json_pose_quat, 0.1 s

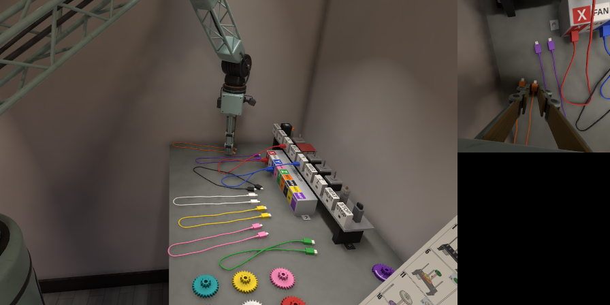R 931 11 27, -1 0 -100, -89 -45 1, 23. Base. Camera -18 -588 573, 75 48 -45, 56 -82 8
{"arm": {"position": [0.931, 0.011, 0.027], "rotation": [0.003, 0.853, -0.522, -0.004], "gripper": 0.023}, "base": [0.000, 0.000, 0.000]}

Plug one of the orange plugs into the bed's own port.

{"arm": {"position": [0.930, 0.011, 0.027], "rotation": [0.002, 0.853, -0.522, -0.001]}}
